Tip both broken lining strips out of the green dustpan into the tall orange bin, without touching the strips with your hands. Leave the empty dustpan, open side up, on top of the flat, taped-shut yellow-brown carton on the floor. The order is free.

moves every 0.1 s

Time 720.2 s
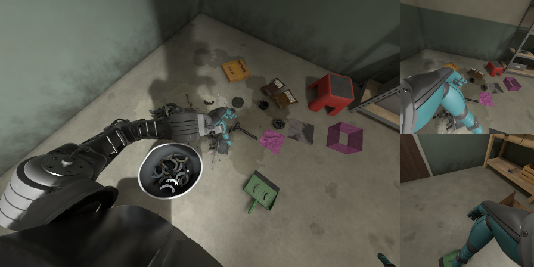C568 R630615193537586535515531406096t515488623i521606624m504606625r487607622e582507139 L534615300562576480479492403096t515512623i521394624m504394625r487393622e424628298 E536569

hold
E492499
E471498
E440495
E406493
E376490
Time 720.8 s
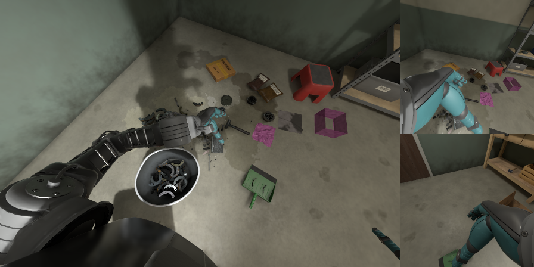C568 R636615215530586541531531410096t515488623i521606624m504606625r487607622e598507154 L522616303565576492497492400096t515512623i521394624m504394625r487393622e414628282 E526568

E353489
E341488
E340488
E351489
E373490
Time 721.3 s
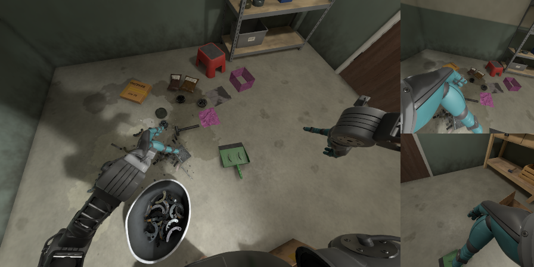C564 R613616310493586550585531458096t515488623i521606624m504606625r487607622e629508240 L470616294552576539568492427096t515512623i521394624m504394625r487393622e408629203 E482565

E403492
E439495
hold
hold
hold
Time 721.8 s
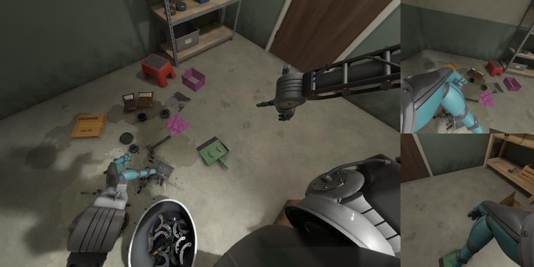C563 R581617341477586545594531489096t515488623i521606624m504606625r487607622e619508281 L452617278536576554588492454096t515512623i521394624m504394625r487393622e424630172 E462563

hold
hold
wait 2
Rt515509502i501506498m500502500
Rt545536498i502518491m500514497r499507498
Rt559565481i504527484m500523494r498516493
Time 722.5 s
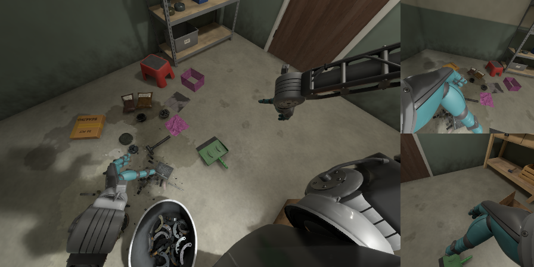C563 R580617342476586545594531489092t548509624i522617619m504615624r487611620e619508281 L452617278535576555588492454096t515512623i521394624m504394625r487393622e424630171 E462563

Rt540585461i504530477m500534485r496530483
Rt500580454i503519484m501528484
Rt479552469m501521484r497519484
Rt482523487i501501498r499509491
Rt491507497i500496503m500502498
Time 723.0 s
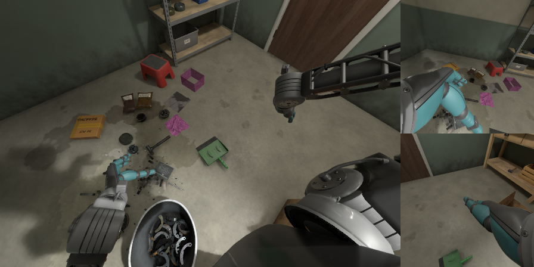C563 R580617342476586545594531489030t560601575i526640601m505652603r483643599e619508281 L452617278535576555588492454096t515512623i521394624m504394625r487393622e424630171 E462563

Rt499500501i498473513m500483512r500493506
Rt502497503i497453510m500456516r502469516
Rt505495504i498450499m500445507r503449511
Rt504496502i499470493m500456497r503452500
Rt501498501r502468492
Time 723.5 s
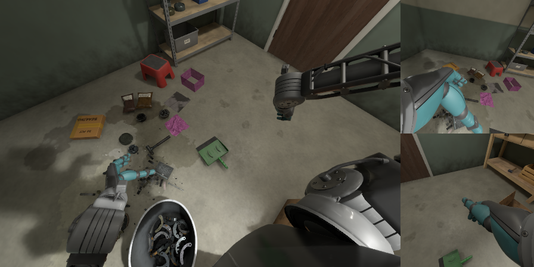C563 R580617342476586545594531489000t563597579i523583607m505590615r486588610e619508281 L452617278535576555588492454096t515512623i521394624m504394625r487393622e424630171 E462563

Rt501498501i500496497m500491496
Ri500498498m500496497
Rr500498499
B506500498
B517500495
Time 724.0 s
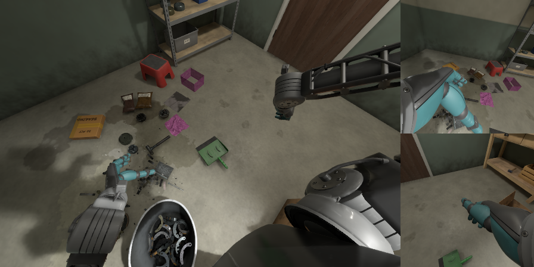C563 R581617341477586545594531489000t564596580i523580605m505584611r487578606e619508281 L452617277536576554588491454096t515512623i521394624m504394625r487393622e424630171 E462563

B531500491
B544500487
B555501484
B563502482
B567502481
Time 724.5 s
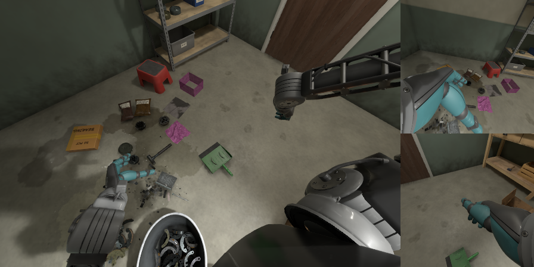C563 R580617342476586545594531489000t564596580i523580605m505584611r487578606e621508279 L452617277535576555589492454096t515512623i521394624m504394625r487393622e427630168 E462563

B568502480
B566504480
B561505482
B553505485
B542504488
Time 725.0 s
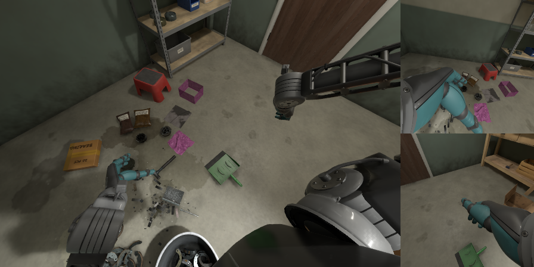C563 R580617342476586545594532489000t564596580i523580605m505584611r487578606e621508280 L452617278535576555588492454096t515512623i521394624m504394625r487393622e427630169 E462563

B529503491
B515502495
hold
hold
hold
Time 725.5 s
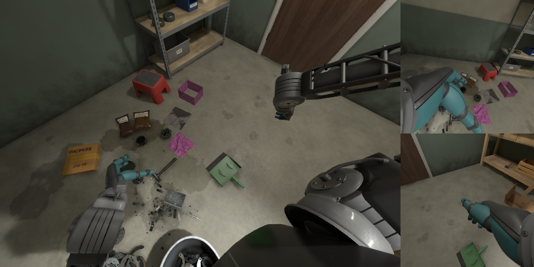C563 R580617341477586545594531489000t564596580i523580605m505584611r487578606e619508282 L452617277536576554588491454096t515512623i521394624m504394625r487393622e424630172 E462563

hold
hold
hold
hold
hold
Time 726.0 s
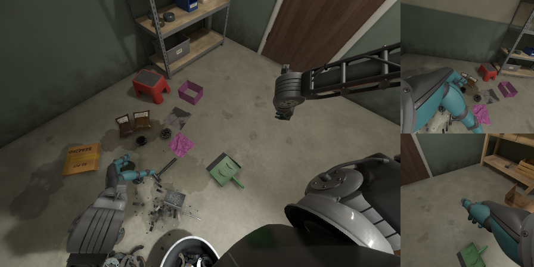C563 R580617342476586545594531489000t564596580i523580605m505584611r487578606e619508281 L452617277535576555588492454096t515512623i521394624m504394625r487393622e424630171 E462563

hold
hold
R500501500 L500501500
R500505500e500505500 L500505500e500505500
R500512500e500512500 L500512500e500512500
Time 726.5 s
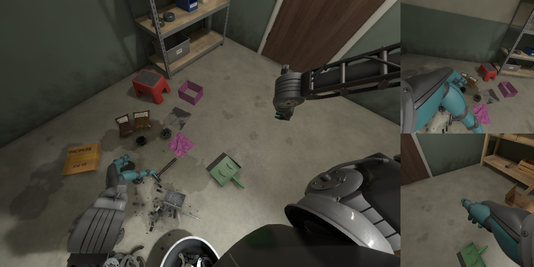C563 R580617342476586545594531489000t564596580i523580605m505584611r487578606e619508282 L452617278535576555588492454096t515512623i521394624m504394625r487393622e424629171 E462563

R500520500e500520501 L500520500e500520499
R500526500e500524504 L500526500e501523497
R500527499e500524504 L500527500e501523497
R500524500e500522501 L500524500e500522498
R500522500e500522500 L500522500e500522500
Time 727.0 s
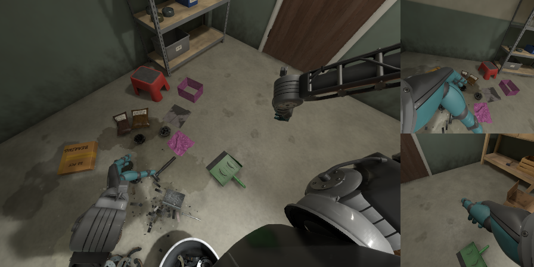C563 R580618342476586545594531489000t564596580i523580605m505584611r487578606e619508283 L452619278535576555588492454096t515512623i521394624m504394625r487393622e425629170 E462563

R500522500e500522500 L500522500e500522500
R500522500e500522500 L500522500e500522500
R500521500e500522499 L500521500e500522501
R500519500e500521497 L500519500e499522503
R500513500e500517494 L500512500e499518505
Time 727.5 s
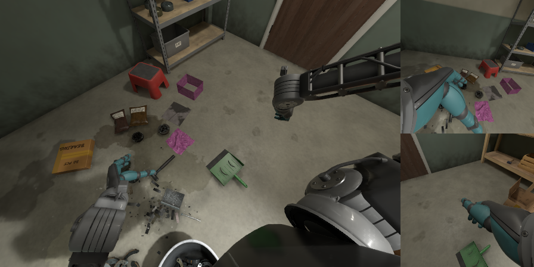C563 R580618342476586545594531489000t564596580i523580605m505584611r487578606e619508283 L452618278535576555588492454096t515512623i521394624m504394625r487393622e425629170 E462563

L500505500
hold
hold
hold
hold
R500504497500502500500e504505503 L496503497499501501500
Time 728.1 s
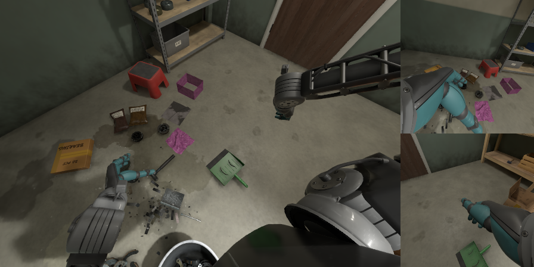C563 R580617342476586545594531489000t564596580i523580605m505584611r487578606e619508281 L452617278535576555588492454096t515512623i521394624m504394625r487393622e424630171 E462563

R501510495500505501500e509511508 L492507493499503503500
R501519490500509502500e512519515 L484512487498505506500
R502528486500512503500e509521520 L477517482498507508500
R502536482500516504500 L471522477497509509500
R502540481500518504500 L467525473496510511500
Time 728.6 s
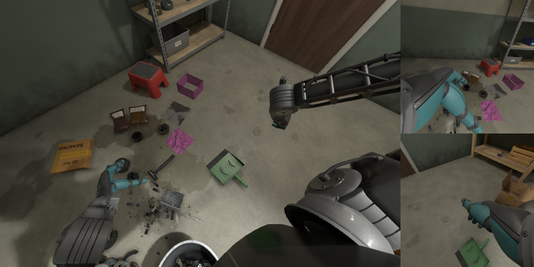C563 R581627337481585548590535474000t564596580i523580605m505584611r487578606e623517289 L443624270532581548584499446096t515512623i521394624m504394625r487393622e420624156 E462563

R502542480500520504500 L464526472496510512500
R503543480500520504500 L464526472497510512500
R504542479500520504500 L465526472498510512500e489446451
R503542479500520504500 L465527471498510512500e490441459
R502542480500520504500 L464527471498509513500e491438468
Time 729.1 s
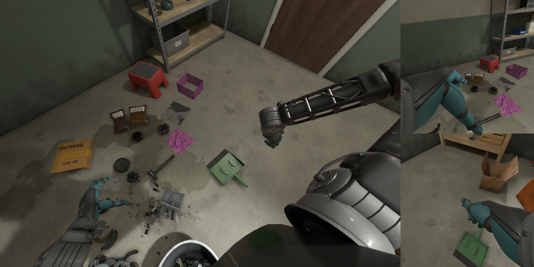C563 R584649326492584553573541445000t564596580i523580605m505584611r487578606e626534302 L425637256522590539572512432096t515512623i521394624m504394625r487393622e414600130 E462563

R502543480500520505500 L465526472499509512500e492438478
R503542481500519505500 L469524475499508511500e491441489
R503542480500519505500 L474521479499507509500e490448499
R503542480500520504500 L482514485499505507500
R503542481500520504500 L488510490499504505500
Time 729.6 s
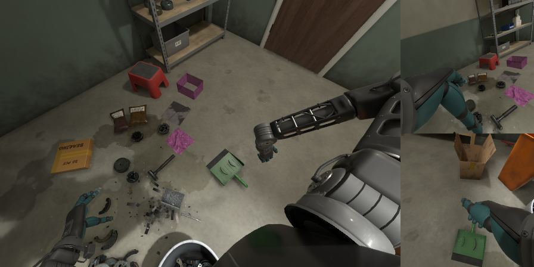C563 R586670316504584554547546425000t564596580i523580605m505584611r487578606e631556306 L411648243511593534559522423096t515512623i521394624m504394625r487393622e410572125 E462563

R503542481500520504500 L494505495
R503542480500519505500
R503544480500519505500
R503545480500519504500
R502547480501520503500
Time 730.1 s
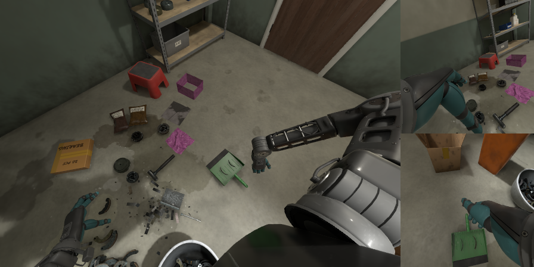C563 R588693306515585551516548414000t564596580i523580605m505584611r487578606e634576303 L409650242509594534558522421096t515512623i521394624m504394625r487393622e409569126 E462563

R502548480502520503500
R502551480503520503500
R502553480504519503500
R503554480504519502500e500546473
R503553480504519502500
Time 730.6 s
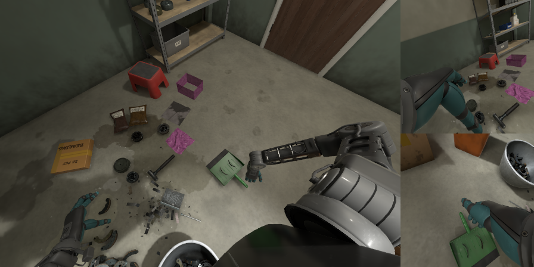C563 R590718296529583548484553417000t564596580i523580605m505584611r487578606e635598293 L409650242509594534558522421096t515512623i521394624m504394625r487393622e409569126 E462563

R503553480504520502500
R502553481504520502500
R502553481504520502500
R502552481504519502500
R502548482503517502500
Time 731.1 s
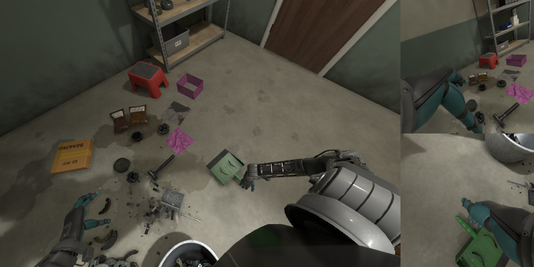C563 R592745286542581541456558431000t564596580i523580605m505584611r487578606e630618278 L409649242509594534558522421096t515512623i521394624m504394625r487393622e409568126 E462563

R502541485503515502500
R501529490502511502500
R501519494501507501500 L500500501
R501509498
hold
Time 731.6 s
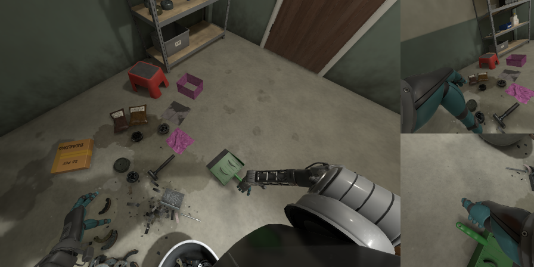C563 R593759280547581535444558442000t564596580i523580605m505584611r487578606e625628270 L409649242509594534558522421096t515512623i521394624m504394625r487393622e409569126 E462563

hold
R500503500
R500507500
R500514499501500500500
R500519499
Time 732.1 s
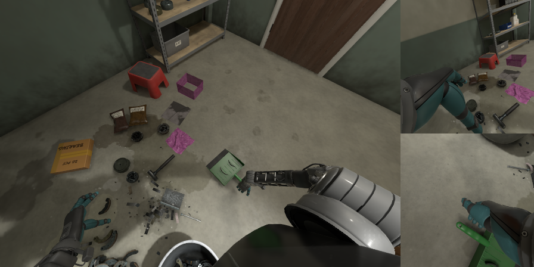C563 R593762280547581536444559442000t564596580i523580605m505584611r487578606e623629269 L409649242509594534558522421096t515512623i521394624m504394625r487393622e409569126 E462563

R500524498500501500500
R500527499
R501530499
R501530499
R502526500
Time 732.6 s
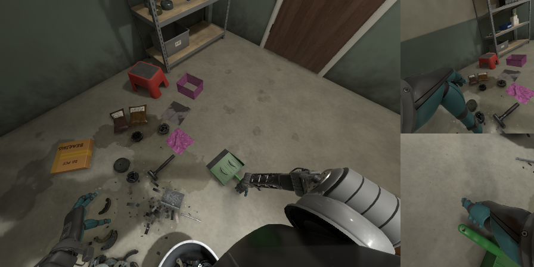C563 R594776280547581536443559442000t564596580i523580605m505584611r487578606e611638267 L409649242509594534558522421096t515512623i521394624m504394625r487393622e409569126 E462563

R503522501
R506516505
R509510508
R513505511
R518504515501501499500
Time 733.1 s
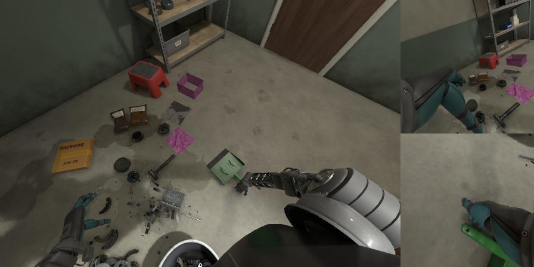C563 R595782281545583534442556441000t564596580i523580605m505585609r487578606e603642268 L409649242509594534558522421096t515512623i521394624m504394625r487393622e410569126 E462563

R521503517
R522503518m499498503
R521504518m499494503
R519504516i499487493m499492502r501486492
R517505514m499492501
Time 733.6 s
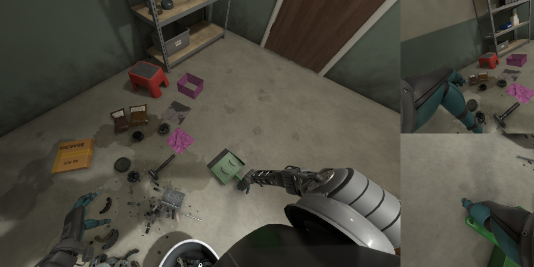C563 R599781285544584533441554441000t564596580i523573601m505590611r487570601e604641270 L409649242509594534558522421096t515512623i521394624m504394625r487393622e410569127 E462563

Ri500488492r501487492
Ri500490491r500490490
Ri500491491r500501501
Ri500492490
Ri500495493m500494499r500502502
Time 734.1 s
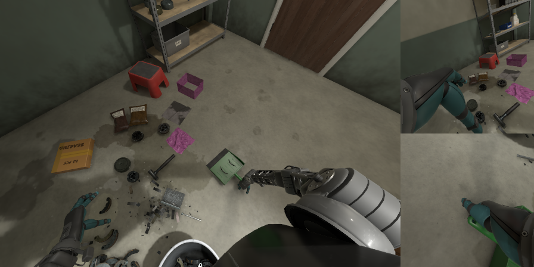C563 R599781285544584533441554441000t564596580i523558587m505589610r488565598e603641270 L409649242509594534558522421096t515512623i521394624m504394625r487393622e410569126 E462563

Ri500499498m500492496r500497498
Rt498501499i500499498m500490496r500496497
Rt496502499i500498497m500491497r500496496
Rt495502499m500491496r500496496
Rt495502499i500498496m500491496r500496495
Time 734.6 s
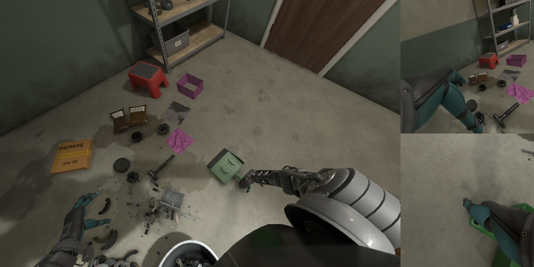C563 R602782287547581535442558442000t560598579i522555583m505577603r488558592e601642270 L409649242509594534558522421096t515512623i521394624m504394625r487393622e409569126 E462563

Rt495502499i500498496m500492495r500496495
Rt496502499i500498496
Rt497501499i500499497m500496497r500498497
Rt497501499i500499498
hold
Ri500499498m500498498r500499498
